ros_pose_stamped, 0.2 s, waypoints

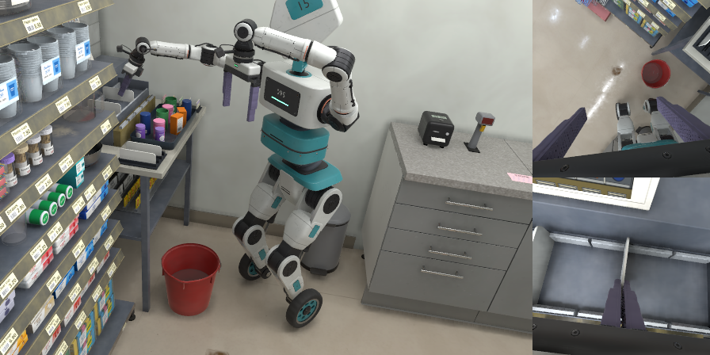R 468 -747 146, 29 -29 -91, -71 -71 0, 3. L 428 107 381, 0 0 -100, 0 -100 0, 128. Base. Camera 1307 1252 952, -59 -64 -49, -78 62 12
right_pose: {position: {x: 0.4678, y: -0.7471, z: 0.1464}, orientation: {x: 0.903, y: -0.376, z: 0.192, w: 0.079}}
right_gripper: {position: 0.0027}
left_pose: {position: {x: 0.4280, y: 0.1067, z: 0.3810}, orientation: {x: 1.000, y: 0.000, z: 0.000, w: 0.001}}
left_gripper: {position: 0.1280}
base: {forward: 0.0000, left: 0.0000, turn_left: 0.000}

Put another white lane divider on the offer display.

right_pose: {position: {x: 0.4677, y: -0.7470, z: 0.1394}, orientation: {x: 0.903, y: -0.378, z: 0.190, w: 0.079}}
right_gripper: {position: 0.0000}
left_pose: {position: {x: 0.4276, y: 0.1064, z: 0.3810}, orientation: {x: 1.000, y: 0.000, z: 0.000, w: 0.001}}
